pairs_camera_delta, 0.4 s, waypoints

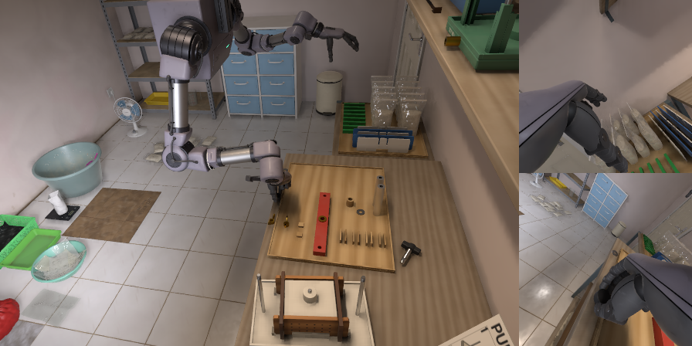R 63 82 1271, 9 79 61, 22 -61 76, 24, tips 15 27 124, 22 66 125, 5 65 126, -11 40 58, -27 38 53. L 368 -522 1498, 49 74 46, -84 28 46, 96, tips 15 12 123, 26 -105 124, 5 -106 125, -16 -106 122, -40 -102 103. Base. Camera 872, -8 -79 -61

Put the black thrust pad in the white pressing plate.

R: position x=+6 y=+8 z=-79 rotation rx=+0.8 ry=+9.2 rz=+7.0 grip=-15 thumb thumb_x=+1 thumb_y=+9 thumb_z=-2 index index_x=+0 index_y=-4 index_z=-1 middle middle_x=+0 middle_y=-6 middle_z=-2 ring ring_x=+0 ring_y=+3 ring_z=-2 little little_x=+0 little_y=+1 little_z=-3 | L: position x=+0 y=+0 z=+0 thumb thumb_x=+0 thumb_y=+0 thumb_z=+0 | base forward=+0 left=+0 turn_left=+0.0
